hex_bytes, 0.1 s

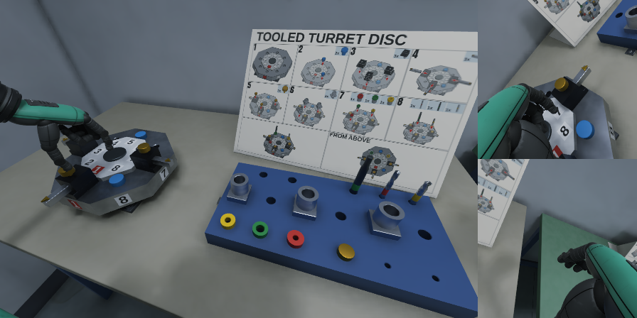R 473 78 85, -1 100 0, 67 0 74, 96, tips 15 -12 123, 21 106 124, 4 106 125, -13 107 122, -28 104 102. L -336 258 337, -1 100 0, -63 -1 -78, 46, tips 15 -5 124, 15 -89 126, 6 -44 74, -10 -40 66, -22 -39 60. Base. Head 17 32. Camera 385, -3 65 76, 100 5 0

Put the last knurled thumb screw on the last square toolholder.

80080080080080080000080080080080080080080080080080080080080080080090A7118187FB7FD7AAB188007C07FF7FE814801800800800800800800800800800800800800800800
